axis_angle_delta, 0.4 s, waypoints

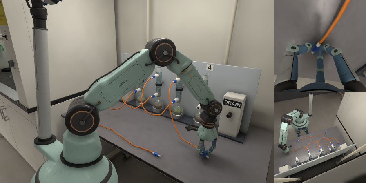R 411 -334 28, 1 -1 -100, 97 -24 1, 6, tips 0 -24 145, 4 2 147, -5 2 146. Base. Camera -368 -545 629, 72 59 -35, 63 -77 -1

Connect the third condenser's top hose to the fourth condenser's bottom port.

position: 3.3 4.1 5.2; rotation: -0.05 0.19 0.98 23.2; gripper: 4.7; thumb: 0.0 3.4 -2.1; index: -4.1 -2.3 -4.8; middle: 4.1 -2.3 -4.7
base: 0.0 0.0 0.0
